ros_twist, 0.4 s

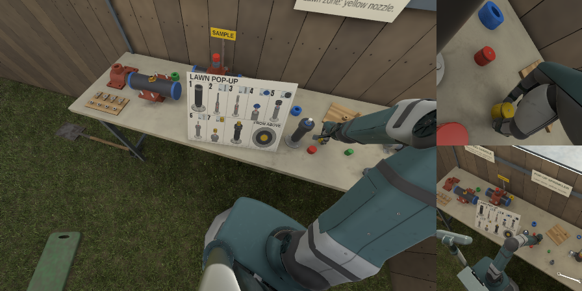R 587 -12 19, 5 -20 -98, 97 24 0, 14, tips 15 25 124, 15 64 126, 7 44 74. Base. Camera -5 207 658, 41 25 -88, 53 -85 0

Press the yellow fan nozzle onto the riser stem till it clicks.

twist: {linear: {x: 0.000, y: 0.000, z: 0.000}, angular: {x: 0.00, y: 0.00, z: 0.00}}
gripper: {position: 0.000}
thumb: {thumb_x: 0.005, thumb_y: 0.026, thumb_z: -0.007}
index: {index_x: 0.005, index_y: -0.023, index_z: -0.009}
middle: {middle_x: 0.000, middle_y: 0.000, middle_z: -0.007}
cmd_vel: {linear: {x: 0.000, y: 0.000}, angular: {z: 0.000}}
